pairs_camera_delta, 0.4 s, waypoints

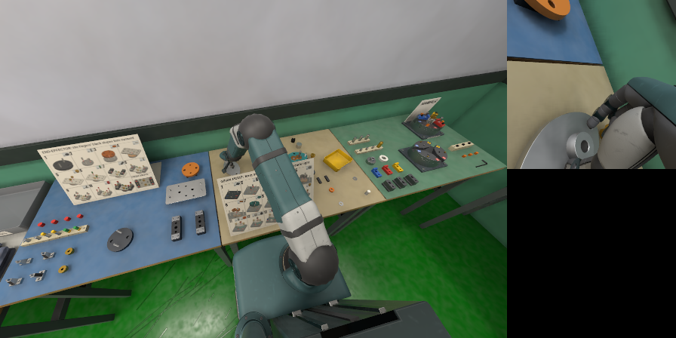R -146 -30 1014, 16 47 87, -69 -58 44, 29, tips 15 17 124, 15 77 126, 6 44 74. Base. Camera 818, 0 -60 -80

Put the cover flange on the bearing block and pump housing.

position x=-1 y=+1 z=-1 rotation rx=+9.1 ry=-2.3 rz=-15.1 grip=-1 thumb thumb_x=+0 thumb_y=-1 thumb_z=+0 index index_x=+0 index_y=+0 index_z=+0 middle middle_x=+0 middle_y=+0 middle_z=+0 | base forward=+0 left=+0 turn_left=+0.0
